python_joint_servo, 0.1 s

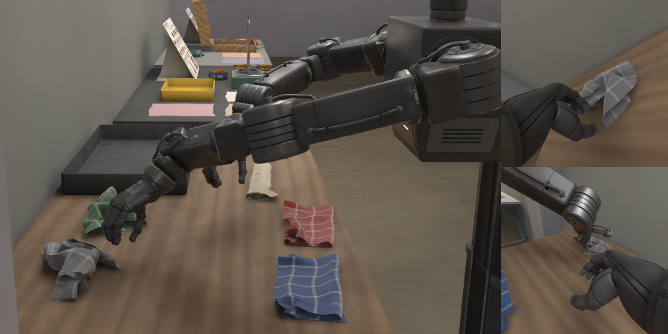R joints 63 71 -84 123 71 -33 45, 437 -152 141, -17 47 -87, 94 34 0, 39, tips 12 14 105, 18 65 106, 3 65 106, -10 65 102, -23 67 92. L joints 75 -2 -101 55 36 -76 102, 641 -14 68, 13 6 -99, -88 -46 -14, 26, tips 13 -21 104, 18 -59 105, 3 -60 105, -10 -61 102, -24 -64 92. Torso joints 809. Base. Camera 445 1259 570, -4 -96 -27, -100 3 1
right.servo_j([1.102, 1.232, -1.459, 2.152, 1.243, -0.575, 0.780])
right.gripper.move(0.039)
right.move_thumb(0.012, 0.014, 0.105)
right.move_index(0.018, 0.065, 0.106)
right.move_middle(0.003, 0.065, 0.106)
right.move_ring(-0.010, 0.065, 0.102)
right.move_little(-0.023, 0.067, 0.092)
left.servo_j([1.301, -0.041, -1.771, 0.968, 0.627, -1.333, 1.773])
left.gripper.move(0.026)
left.move_thumb(0.013, -0.021, 0.104)
left.move_index(0.018, -0.059, 0.105)
left.move_middle(0.003, -0.060, 0.105)
left.move_ring(-0.010, -0.061, 0.102)
left.move_little(-0.024, -0.064, 0.092)
torso.move(0.809)
base.move(0.000, 0.000, 0.000)

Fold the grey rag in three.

right.servo_j([1.101, 1.231, -1.460, 2.150, 1.243, -0.573, 0.778])
right.move_index(0.018, 0.064, 0.106)
right.move_ring(-0.010, 0.066, 0.102)
left.servo_j([1.217, -0.135, -1.728, 0.747, 0.537, -1.278, 1.755])
left.gripper.move(0.028)
left.move_thumb(0.013, -0.019, 0.104)
left.move_index(0.018, -0.060, 0.105)
left.move_little(-0.023, -0.062, 0.092)
